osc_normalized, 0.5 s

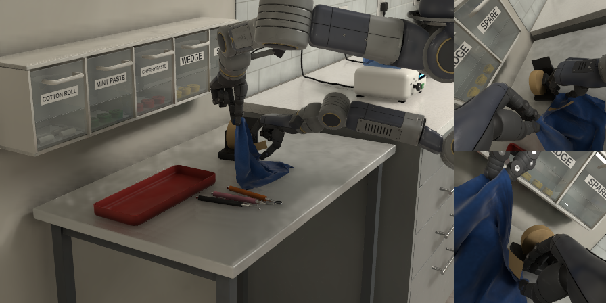R 556 -35 890, 47 1 -88, 87 -18 46, 18, tips 16 30 124, 23 63 125, 6 64 126, -10 40 66, -21 39 59. L 560 78 1003, -4 -4 -100, -64 77 0, 0, tips 16 -41 126, 25 -50 126, 9 -50 127, -10 -43 56, -22 -42 51. Base. Camera -152 1496 1443, 44 -84 -31, -89 -46 -1

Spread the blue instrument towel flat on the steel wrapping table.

[-0.006, 0.008, -0.015, -0.037, 0.078, 0.061, 0.84, -0.006, 0.025, 0.000, 0.000, -0.031, 0.000, 0.000, -0.049, 0.003, 0.000, 0.000, 0.000, 0.000, 0.000, 0.000, 0.000, 0.000, 0.000, 0.000, 0.000, 0.000, 1.00, 0.000, 0.000, 0.000, 0.000, 0.000, 0.000, 0.000, 0.000, 0.000, 0.000, 0.000, 0.000, 0.000, 0.000, 0.000, 0.000, 0.000, 0.000]
